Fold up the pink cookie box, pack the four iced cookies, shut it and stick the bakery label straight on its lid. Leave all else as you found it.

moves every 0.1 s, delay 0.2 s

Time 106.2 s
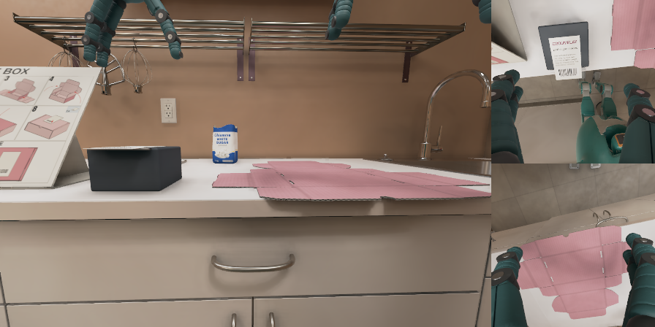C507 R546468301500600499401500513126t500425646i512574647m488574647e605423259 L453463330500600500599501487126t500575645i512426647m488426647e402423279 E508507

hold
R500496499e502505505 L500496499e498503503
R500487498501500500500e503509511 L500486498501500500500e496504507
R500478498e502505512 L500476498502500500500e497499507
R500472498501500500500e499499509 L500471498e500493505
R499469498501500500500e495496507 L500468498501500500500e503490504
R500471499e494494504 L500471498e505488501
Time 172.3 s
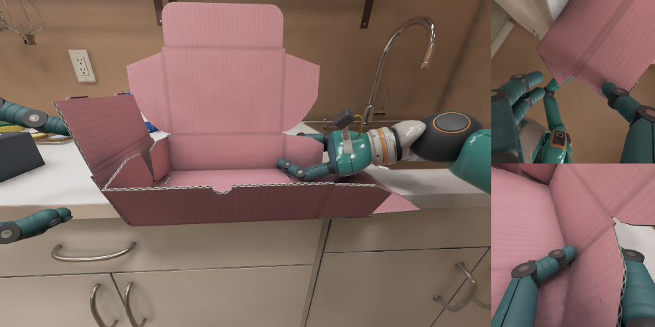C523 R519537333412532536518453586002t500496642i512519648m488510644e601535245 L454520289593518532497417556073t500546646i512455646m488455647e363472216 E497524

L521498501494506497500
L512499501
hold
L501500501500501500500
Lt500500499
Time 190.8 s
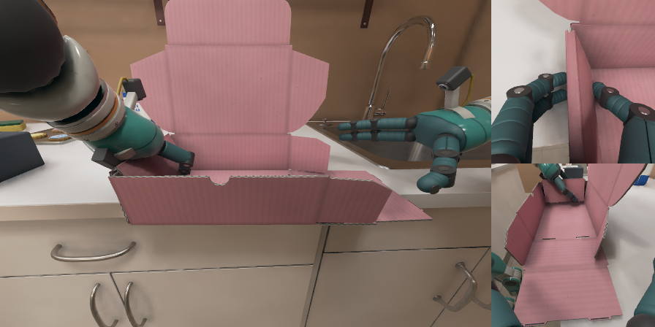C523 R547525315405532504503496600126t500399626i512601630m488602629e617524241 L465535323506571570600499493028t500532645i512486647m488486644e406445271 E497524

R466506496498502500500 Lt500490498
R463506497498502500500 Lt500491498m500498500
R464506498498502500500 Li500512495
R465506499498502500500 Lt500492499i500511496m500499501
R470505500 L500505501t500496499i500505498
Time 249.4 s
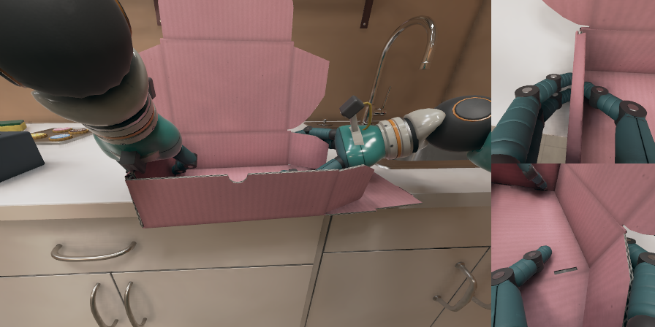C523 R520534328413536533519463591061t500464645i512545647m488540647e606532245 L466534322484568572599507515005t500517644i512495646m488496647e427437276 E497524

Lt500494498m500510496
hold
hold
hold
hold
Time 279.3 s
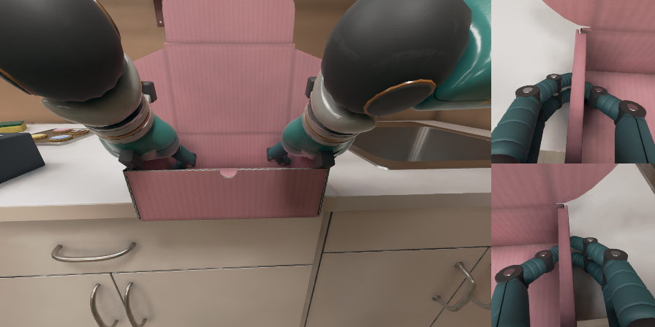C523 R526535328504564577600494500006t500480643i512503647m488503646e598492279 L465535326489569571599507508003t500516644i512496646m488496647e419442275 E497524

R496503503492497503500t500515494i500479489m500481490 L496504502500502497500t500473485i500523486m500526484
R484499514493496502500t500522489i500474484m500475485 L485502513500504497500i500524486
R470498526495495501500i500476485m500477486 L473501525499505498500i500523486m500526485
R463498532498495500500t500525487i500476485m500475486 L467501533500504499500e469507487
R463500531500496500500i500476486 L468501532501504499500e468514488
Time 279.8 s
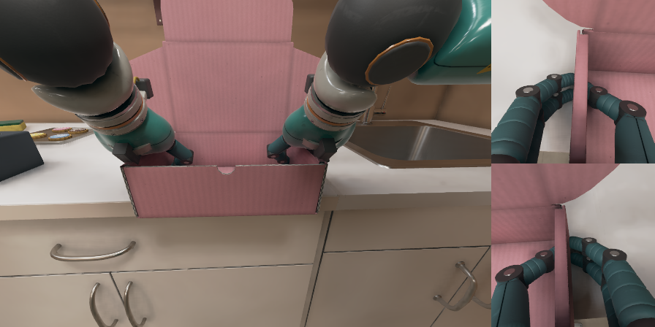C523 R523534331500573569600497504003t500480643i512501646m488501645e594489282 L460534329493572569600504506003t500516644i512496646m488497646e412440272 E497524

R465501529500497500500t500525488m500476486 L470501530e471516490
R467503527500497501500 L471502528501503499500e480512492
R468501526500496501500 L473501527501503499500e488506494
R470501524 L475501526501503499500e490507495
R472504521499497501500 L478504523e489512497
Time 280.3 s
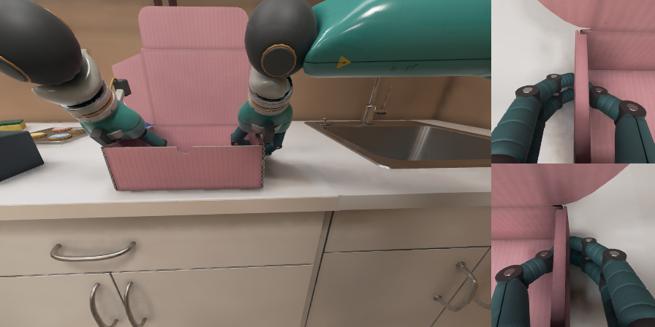C523 R506534347497573568600496509003t500480643i512501646m488500646e578489287 L443534344496573569600504502003t500516644i512496646m488497647e401445267 E497524

R475502519500497501500 L480501521501502499500
R478502517500497501500 L484501518501503499500
R480502514500497500500 L486501516
R483502511 L490501513
R487502508500498501500t500520491i500481490m500482490 L493501510t500478489i500518490m500520489
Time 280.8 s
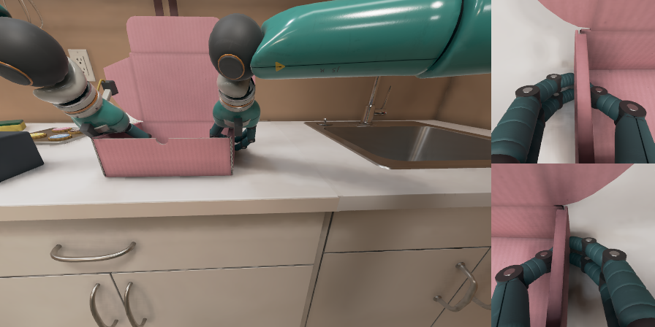C523 R494534358495573568599497512003t500480643i512501646m488499646e564488288 L431535355498572569600504499003t500517644i512496646m488497646e398448266 E497524

R491502504t500507498i500493497m500494497 L497501506t500492497i500507497m500507497
Rt500499500i500501500m500501500 L501501502500502500500t500501500i500499500m500499500
Rt500498500i500502500m500502500 Lt500502500i500498500m500498500
Rt500497499i500502499m500503499 Lt500503500i500497500m500497500
Rt500496500i500503499m500503499 Lt500504500i500497500m500497500
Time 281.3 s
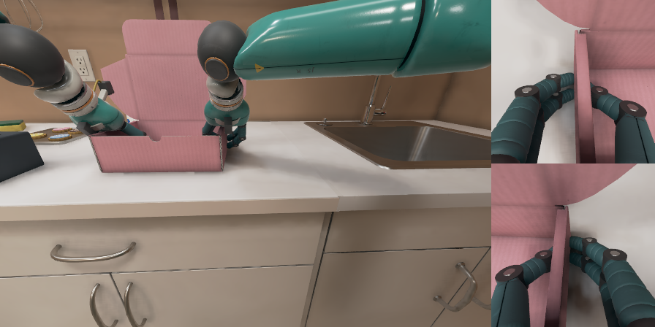C523 R490534361494573568599497513007t500478644i512503647m488502647e561488289 L427535358499572569600504498007t500518644i512494647m488495647e398448266 E497524

Rt500486501i500520499m500519499 Lt500513501i500481499m500480499
Rt500488502i500527499m500524499 Lt500513501i500477499m500476498
R500501500t500492501i500522499m500522500 Lt500508501i500483500m500480499
Rt500500501i500509500m500511501 Lt500501500i500494500m500492500
Rt500503501i500500501m500503501 Lt500496500m500500501
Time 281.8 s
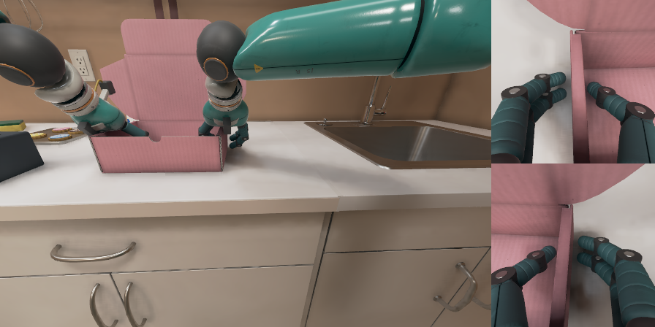C523 R490534361493573568599497514040t500466645i512524646m488521646e561488289 L428535358499572569600504497038t500531645i512475646m488476646e398448266 E497524

Rt500505501
Rt500505500 Lt500498500i500501500
Rt500504500
hold
hold
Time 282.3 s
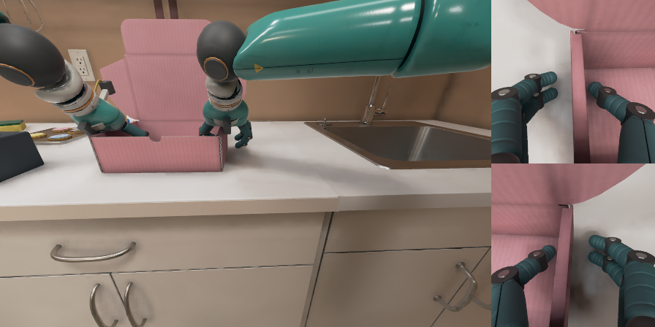C523 R490534361493573568599497514040t500470646i512527647m488527647e561488289 L428535358499572569600504497038t500528645i512472646m488473647e398448266 E497524

R500500500
R500497500 L500497500
R500493500 L500493500e497498497
R500488500 L500487500e495497495
R500483499 L500483499e495493494
R500473495 L500473496e496484490
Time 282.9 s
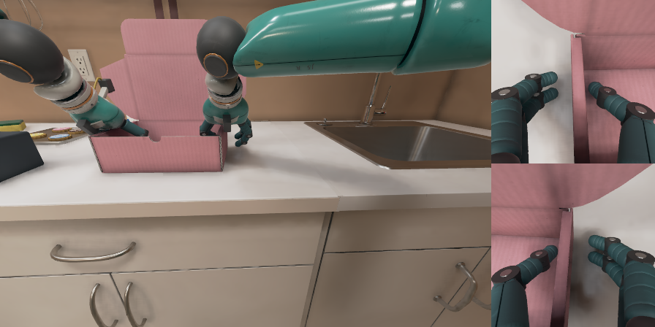C523 R490532361493573568599497514038t500472646i512527647m488527647e561486289 L428533358499572569600504497038t500528645i512473646m488473647e397447265 E497524

R501466491 L501467491e495478486
R501460489 L501461489e494475483
R500467489 L501467488e495479485
R500479494 L500479493e497487490
L500492498
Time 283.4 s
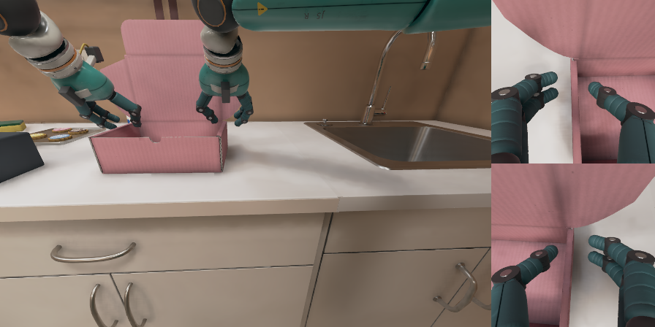C523 R490516357493573568599497514038t500472646i512527647m488527647e563478290 L428516354500572569600504497038t500528645i512473646m488473647e394437258 E497524

hold
R500501501 L500501501
hold
hold
R501500499 L500499500
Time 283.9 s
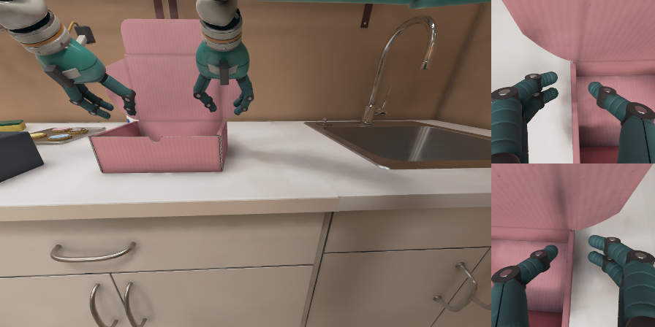C523 R490512356493573568599497514038t500472646i512527647m488527647e563476290 L428513353499572569600504497038t500528645i512473646m488473647e394436257 E497524

R501500499 L500499500
R501499499
hold
R500500500
hold
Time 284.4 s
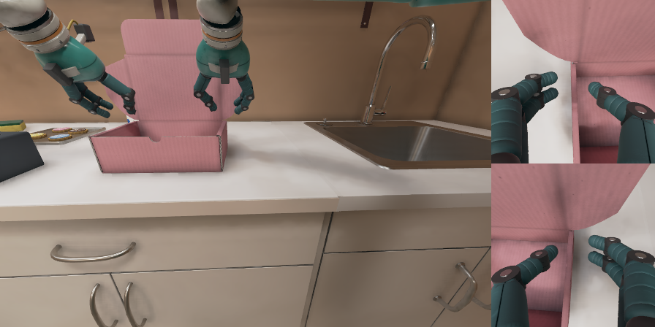C523 R490512355493573568599497514038t500472646i512527647m488527647e564476290 L428512353499572569600504497038t500528645i512473646m488473647e394435257 E497524

Rt500498501i500502501m500502501
Rt500488504i500512503m500512503
Rt500474504i500526503m500525503
Rt500463500i500539499m500538500
Rt500466497m500535497
Rt500478496i500522496m500523496
Rt500488497
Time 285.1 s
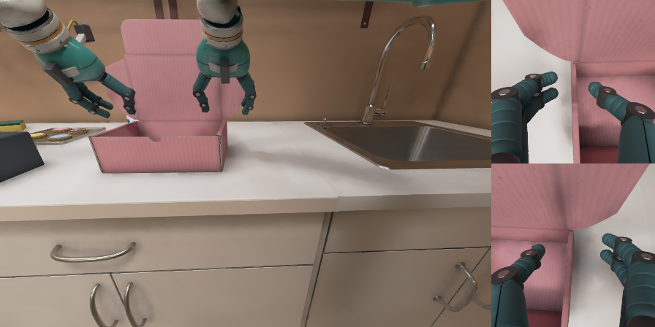C523 R490512356493573568599497514100t500441649i512559650m488558650e564476290 L428512353499572569600504497038t500528645i512473646m488473647e394436257 E497524

Rt500495498
Rt500499499
R503498497498505501500t500508500i500492500m500493500 L498494495e493501494
R507493490493515505500t500512500i500488500m500488500 L495481484500502500500e481499480
R510489485490523509500t500511500i500489500m500489500 L490475471499504499500e475494468
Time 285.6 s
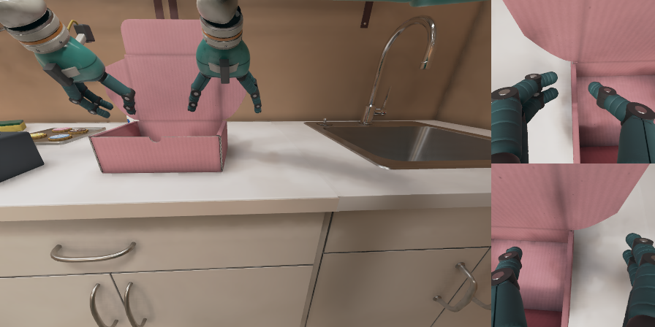C523 R490512355493573568599497513126t500425646i512573647m488573647e563476290 L428512353499572569600504497038t500528645i512473646m488473647e393436256 E497524

R512487483489526509500t500509499i500489499m500489499 L487480460499507499500e471493458
R513489484488527509500t500507500i500489500m500489500 L485489453498508499500e470498454
R514489484488527509500t500506500i500489500m500489500 L485492452498508499500e468508451
R516490485488527509500t500506500i500488499m500488500e498492501 L485493452498508499500e469516449
R518489485489526509500t500507500i500489496m500488496e505481500 L485491452498508499500
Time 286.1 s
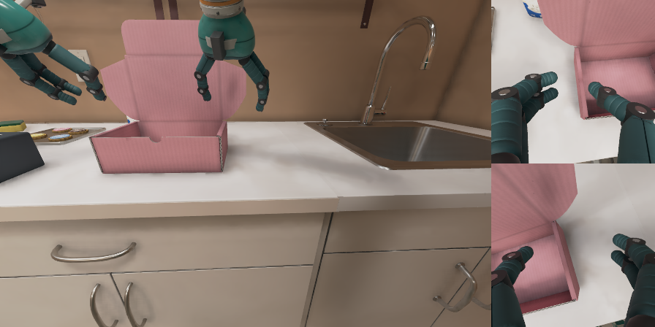C523 R497506347507585553594511469096t500441646i512554647m488554647e560474290 L422503334507574567599502487038t500528645i512473646m488473647e377435234 E497524

R522490486489527509500t500508500i500495500m500495500e513475499 L485491451498508499500
R526491487490527509500t500508500i500497498m500496497e519473498 L486491452498508499500
R530494488491527508500t500509496i500498498e524475497 L488495461498506500500
R534494489492528508500t500500499i500496499m500496499e530475494 L494497480499503500500
R539496490493529508500t500510500i500489498m500490498e534480492
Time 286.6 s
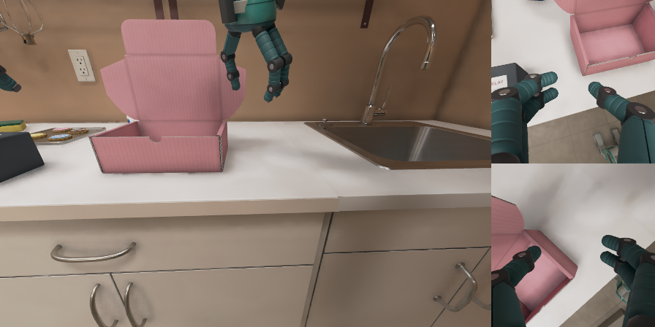C523 R508502339512595530565515426073t500452646i512542644m488542644e568462290 L415499308518576563596500473038t500528645i512473646m488473647e367446206 E497524

R545498491494529508500t500504500i500499500m500499500e538491491
R547499491494529507500t500513498i500495499m500495499
R548499491493529507500t500516497i500492499m500492499e540499488
R547499491494529507500t500512497i500493498m500493498e540494485
R546500490494529507500t500491498i500508500m500507500e539496482
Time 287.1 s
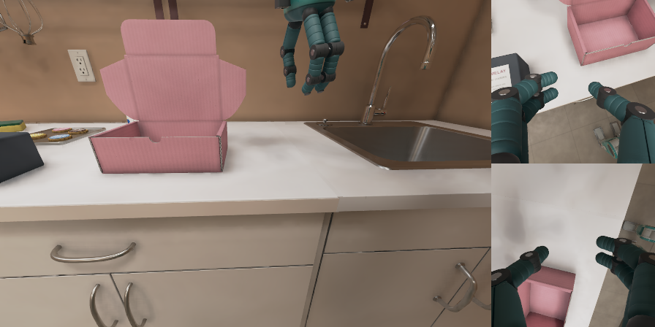C523 R531500333510599513516511402054t500464643i512535643m488535643e588457284 L414499305519576562596500471038t500528645i512473646m488473647e366447204 E497524

R544498489495529507500i500511501m500511501
R542499489496529505500t500488500
R540501488497529503500
R538500488499530502500
R537500487500530500500
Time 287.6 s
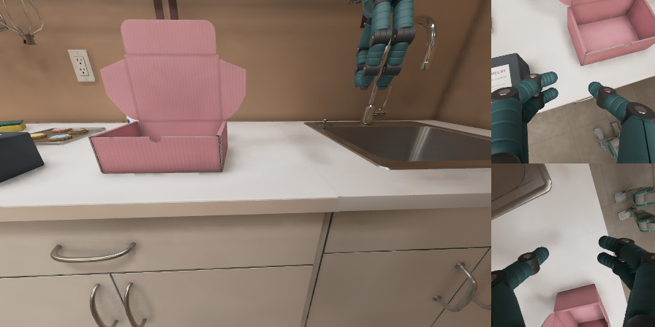C523 R554500327501600501462501408064t500459641i512540643m488540643e607456274 L414499305519576562596500471038t500528645i512473646m488473647e366447204 E497524

R535500487500530500500
R534500486499530500500
R533500486499530500500
R533501487500530500500
R533501487500530500500
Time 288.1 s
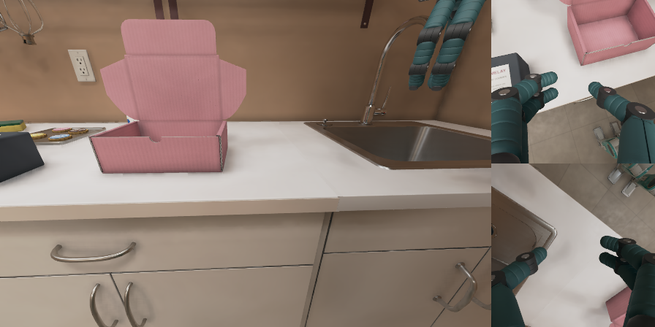C523 R572500321500600501421500438065t500458642i512541643m488541643e619455264 L414499305519576562596500471038t500528645i512473646m488473647e366447204 E497524

R527500489500525500500
R514500494500513499500
hold
R499500500499500500500
hold
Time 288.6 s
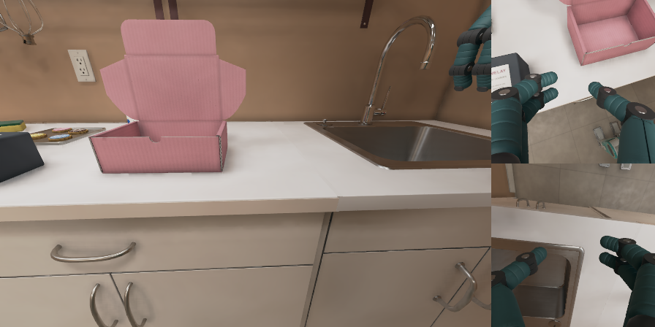C523 R586500315500600501402500479066t500458642i512541643m488541643e627454254 L414499305519576562596500471038t500528645i512473646m488473647e366447204 E497524

hold
Re499494499
Re499489497
Re498488498
Re498488497
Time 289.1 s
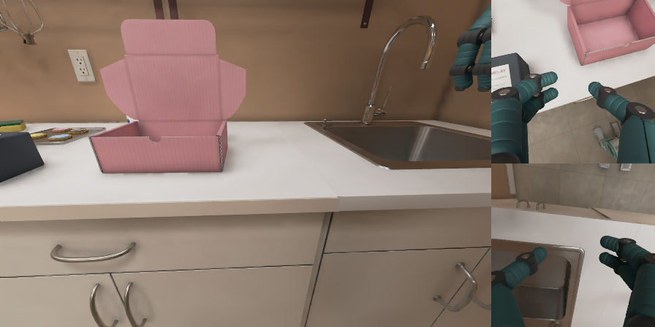C523 R586500315500600500402500479066t500458642i512541643m488541643e627453254 L414499305519576562596500471038t500528645i512473646m488473647e366447204 E497524

Re498488497
hold
R500501500
hold
hold
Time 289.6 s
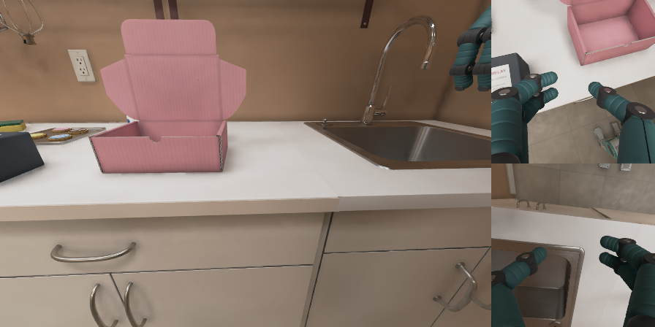C523 R586500315500600500402500479066t500458642i512541643m488541643e626447253 L414499305519576562596500472038t500528645i512473646m488473647e366447204 E497524

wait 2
B500501500
B501504501
B501506501
B501508501
B501511502
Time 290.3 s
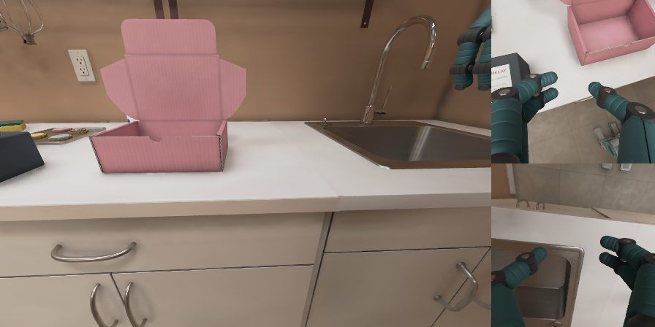C523 R586500315500600500402500479066t500458642i512541643m488541643e625447253 L414498305518576562596500472038t500528645i512473646m488473647e366447204 E497524

B502513503
B502515503
B502517503
B503520503
B503522503
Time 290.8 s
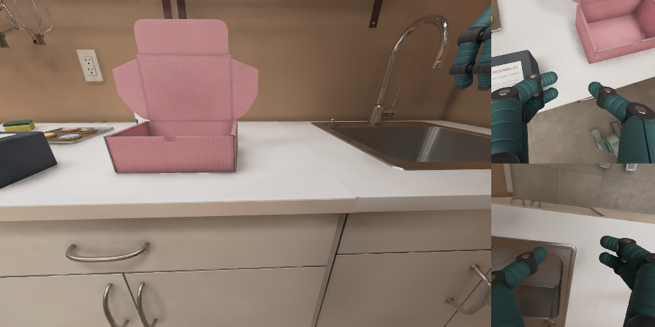C523 R586500315500600500402500479066t500458642i512541643m488541643e626447253 L414498305519576562596500472038t500528645i512473646m488473647e366447204 E497524

B503524504
B504526505
B504527505
B504529505
B504531505
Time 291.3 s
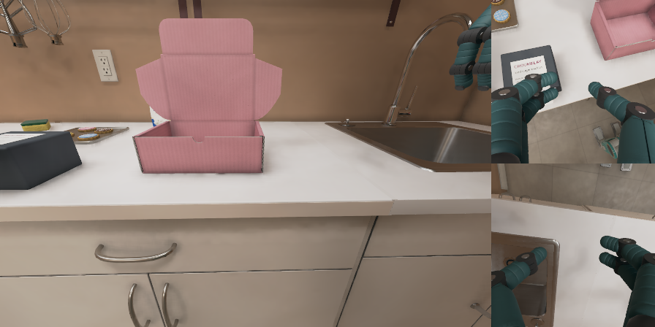C523 R586500315500600500402500479066t500458642i512541643m488541643e624447253 L414498305519576562596500472038t500528645i512473646m488473647e365447204 E497524

B505532505
B505534506
B505535506
B505536506
B505537506
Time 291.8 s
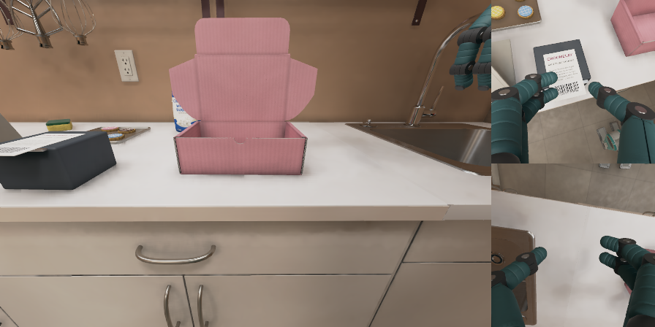C523 R586500315500600500402500479066t500458642i512541643m488541643e624447253 L414498305519576562596500472038t500528645i512473646m488473647e364447204 E497524

B505539507
B505540507
B505540507
B505540507
B506540507
